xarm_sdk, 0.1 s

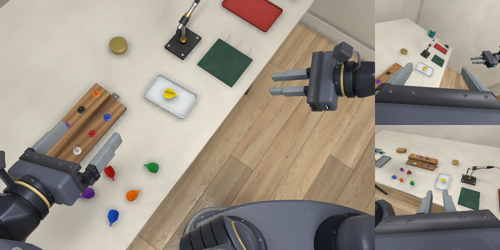R 393 55 282, 23 80 -56, 97 -25 5, 22. L 255 427 367, 82 -45 -36, -32 -87 37, 110. Camera 64 280 929, 35 -4 -94, -3 -100 4
right.set_servo_cartesian([393.1, 54.8, 282.0, 175.1, -55.7, 79.8])
right.set_gripper_position(173)
left.set_servo_cartesian([254.8, 427.2, 367.0, 134.0, -58.7, 21.6])
left.set_gripper_position(850)

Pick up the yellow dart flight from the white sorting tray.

right.set_servo_cartesian([414.4, 93.0, 249.9, 176.1, -53.6, 79.0])
right.set_gripper_position(141)
left.set_servo_cartesian([254.7, 427.3, 366.9, 134.0, -58.7, 21.6])
